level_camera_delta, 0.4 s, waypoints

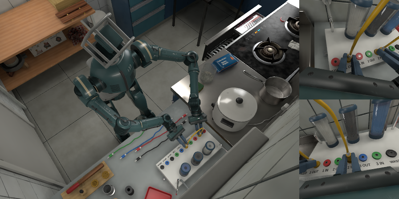R 168 1354 428, 61 43 -66, -74 0 -68, 14. L 269 1352 506, 18 66 -73, -97 -1 -24, 14. Base. Camera 1424, -4 87 49, 100 5 0

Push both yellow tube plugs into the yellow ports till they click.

R501500498499500499515 L501496499499500499515 B500500500
